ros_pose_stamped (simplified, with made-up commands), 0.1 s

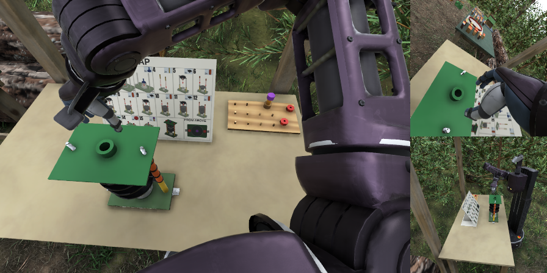R 380 69 361, 2 -1 -100, 70 71 1, 54, tips 13 6 104, 20 73 106, 5 73 105, -8 33 55, -18 33 50. Base. Camera 117 -27 630, 51 -20 -84, -37 -93 0
pose: {position: {x: 0.3803, y: 0.0693, z: 0.3607}, orientation: {x: 0.378, y: 0.926, z: -0.001, w: 0.010}}
gripper: {position: 0.0544}
thumb: {thumb_x: 0.0127, thumb_y: 0.0058, thumb_z: 0.1043}
index: {index_x: 0.0197, index_y: 0.0728, index_z: 0.1055}
middle: {middle_x: 0.0051, middle_y: 0.0729, middle_z: 0.1051}
ring: {ring_x: -0.0080, ring_y: 0.0334, ring_z: 0.0554}
little: {little_x: -0.0183, little_y: 0.0325, little_z: 0.0496}
base: {forward: 0.0000, left: 0.0000, turn_left: 0.000}

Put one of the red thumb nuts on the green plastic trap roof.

pose: {position: {x: 0.3799, y: 0.0682, z: 0.3613}, orientation: {x: 0.378, y: 0.926, z: 0.000, w: 0.010}}
gripper: {position: 0.0547}
thumb: {thumb_x: 0.0128, thumb_y: 0.0055, thumb_z: 0.1043}
index: {index_x: 0.0198, index_y: 0.0735, index_z: 0.1048}
middle: {middle_x: 0.0052, middle_y: 0.0732, middle_z: 0.1053}
ring: {ring_x: -0.0080, ring_y: 0.0334, ring_z: 0.0555}
little: {little_x: -0.0182, little_y: 0.0325, little_z: 0.0496}
base: {forward: -0.0027, left: 0.0019, turn_left: -0.094}
